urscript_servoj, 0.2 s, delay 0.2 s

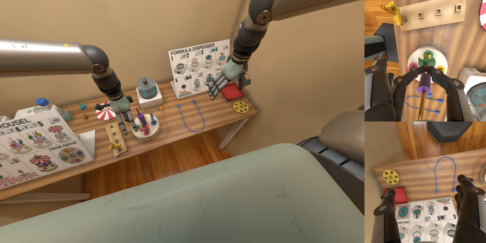R joints -29 137 26 120 -58 28 61, 458 -322 267, 0 0 -100, 0 100 0, 126, tips 0 -75 145, 23 74 147, 0 74 147, -23 74 147. L joints 112 25 -125 100 -64 20 -14, 513 150 147, -10 1 -100, 99 5 -10, 0, tips 0 13 144, 23 -81 144, 0 -5 146, -23 -78 145. Torso joints 717. Base. Camera 121 -19 668, 50 -14 -86, -27 -96 0
servoj([-0.5039, 2.3859, 0.4497, 2.0968, -1.0089, 0.4816, 1.0595]) # right
rq_move(0) # right
set_thumb([0.000, -0.075, 0.145]) # right
set_index([0.023, 0.074, 0.147]) # right
set_middle([0.000, 0.074, 0.147]) # right
set_ring([-0.023, 0.074, 0.147]) # right
servoj([1.9519, 0.4286, -2.1817, 1.7502, -1.1147, 0.3503, -0.2477]) # left
rq_move(255) # left
set_thumb([0.000, 0.013, 0.144]) # left
set_index([0.023, -0.081, 0.144]) # left
set_middle([0.000, -0.005, 0.146]) # left
set_ring([-0.023, -0.078, 0.145]) # left
set_torso([0.717])
set_base([0.000, 0.000, 0.0000])

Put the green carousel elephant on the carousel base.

servoj([1.9444, 0.4378, -2.1824, 1.7548, -1.1056, 0.3393, -0.2499]) # left
set_thumb([0.000, 0.011, 0.144]) # left
set_middle([0.000, -0.004, 0.146]) # left
set_ring([-0.023, -0.077, 0.145]) # left
set_base([0.000, 0.000, -0.0005])
